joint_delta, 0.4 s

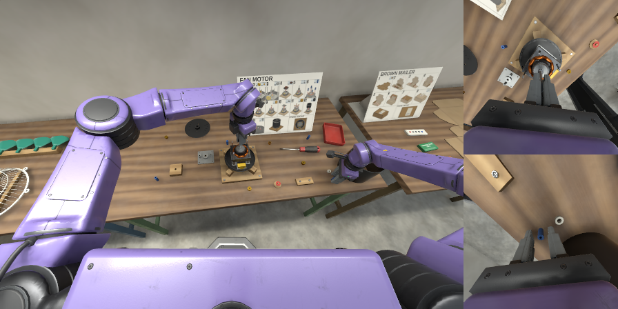R joints 118 70 22 94 84 57 -71, 433 -477 27, -1 0 -100, 94 -33 -1, 30. L joints 98 8 76 76 72 95 -19, 519 -37 197, 0 -1 -100, -84 -55 0, 8. Torso joints 831. Base. Head 0 57. Camera 121 0 713, 54 0 -84, 0 -100 0

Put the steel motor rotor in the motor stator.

R495499502499501495502500 L491498497498497492504492 E500499
